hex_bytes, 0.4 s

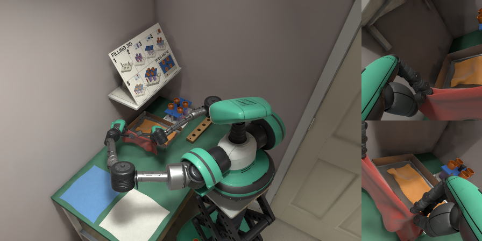R -142 1121 991, -22 96 15, 0 -15 99, 0, tips 14 39 124, 26 48 125, 5 50 126, -10 43 56, -22 42 51. L -307 1118 1054, 8 90 43, 1 43 -90, 0, tips 11 -47 120, 24 -46 124, 5 -60 123, -10 -43 56, -22 -42 51. Base. Camera 1273, 1 70 71, 100 -1 0

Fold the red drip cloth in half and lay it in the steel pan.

7F970E7A489281268CFFF8008008008008008008008008008008008008008008007AC9CC71879D7856E6FFF800800800800800800800800800800800800800800800800800800
